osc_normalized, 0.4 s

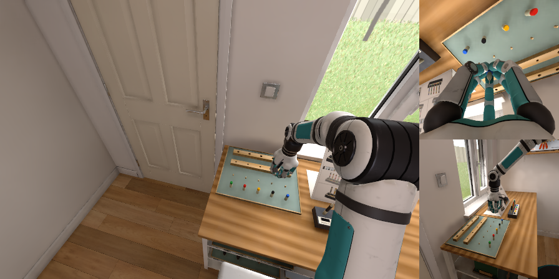R 602 40 156, 0 1 -100, 99 15 0, 8, tips 0 -11 148, 12 -4 146, 8 10 148, -7 10 148, -11 -3 148. Base. Camera 22 211 845, 70 21 -68, 28 -96 0

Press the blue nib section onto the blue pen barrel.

[-0.097, -0.573, 0.037, 0.000, 0.000, 0.000, 1.00, 0.000, 0.000, 0.000, 0.000, 0.000, 0.000, 0.000, 0.000, 0.000, 0.000, 0.000, 0.000, 0.000, 0.000, 0.000, 0.000, 0.000, 0.000]
